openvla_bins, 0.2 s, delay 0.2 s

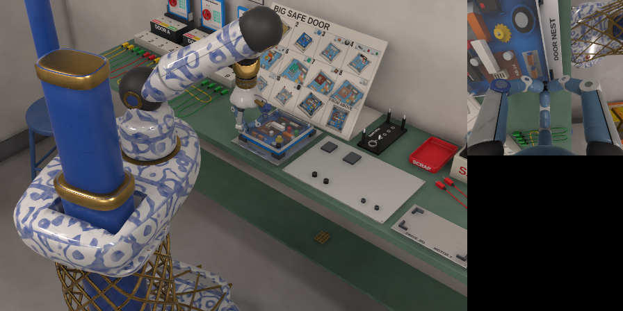R 37 -79 1768, 2 79 61, -99 9 -9, 8, tips 0 -11 132, 11 6 133, -11 5 133. Base. Camera 1061, -2 -79 -61

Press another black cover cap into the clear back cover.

128 130 130 128 128 128 0 128 128 128 128 128 128 128 128 128 128 128 128
